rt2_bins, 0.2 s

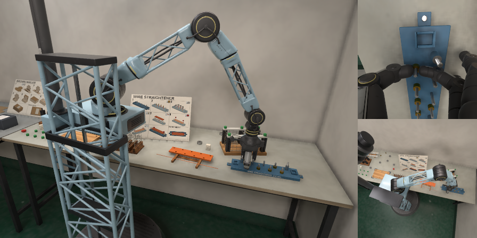R 342 -626 27, 0 -1 -100, 100 4 0, 9, tips 0 -20 158, 30 95 176, 0 13 160, -30 95 176. Base. Camera -694 -687 653, 85 38 -36, 41 -91 2

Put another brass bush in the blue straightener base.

0 128 128 129 128 128 128 236 128 127 128 128 128 128 128 129 129 128 128 128 128 128 128
